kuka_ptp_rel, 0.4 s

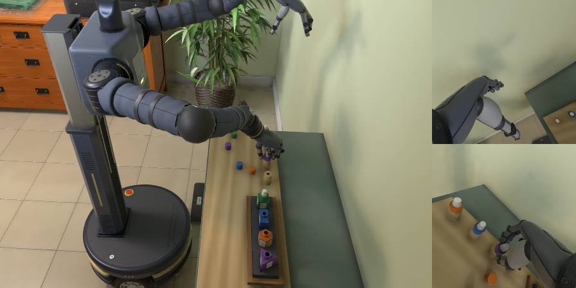R joints 100 37 -125 105 47 -47 83, 573 -143 83, 0 0 -100, 99 16 0, 26, tips 15 27 125, 24 68 125, 7 67 126, -10 40 66, -21 39 60. L joints 99 15 -54 75 55 -106 46, 625 76 450, 0 0 -100, -100 0 0, 96, tips 15 12 123, 21 -106 124, 4 -106 125, -13 -107 122, -28 -104 102. Torso joints 693. Base. Camera 399 -1105 985, -1 75 -66, 100 3 2

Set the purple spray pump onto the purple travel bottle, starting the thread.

R: PTP_REL {A1 -0.26, A2 -0.08, A3 0.01, A4 -0.22, A5 -0.19, A6 0.10, A7 0.06}
R: GRIP(5.1)
R: SET_thumb({thumb_x 1.9, thumb_y 15.0, thumb_z -4.7})
R: SET_index({index_x -1.0, index_y -6.4, index_z -1.9})
R: SET_middle({middle_x -1.1, middle_y -6.7, middle_z -3.0})
R: SET_ring({ring_x 0.0, ring_y 0.0, ring_z -2.4})
R: SET_little({little_x 0.2, little_y -0.5, little_z -1.7})
L: PTP_REL {A1 0.00, A2 -0.03, A3 -0.01, A4 -0.07, A5 -0.01, A6 0.03, A7 -0.03}
